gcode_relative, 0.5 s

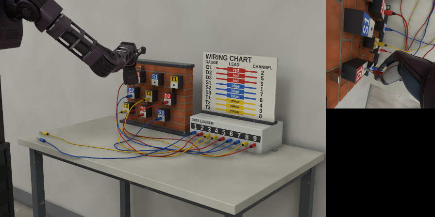R 612 -265 224, 76 53 -37, -16 -40 -90, 3, tips 13 29 104, 13 50 105, 6 38 52, -8 36 46, -19 35 43. Base. Camera -1294 -1157 561, 91 35 -22, 36 -93 0

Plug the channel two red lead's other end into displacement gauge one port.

G91 G1 X5.0 Y-1.9 Z0.2 A0.0 B0.0 C0.0 S0.0
M100 (thumb) 0.5 1.1 0.0
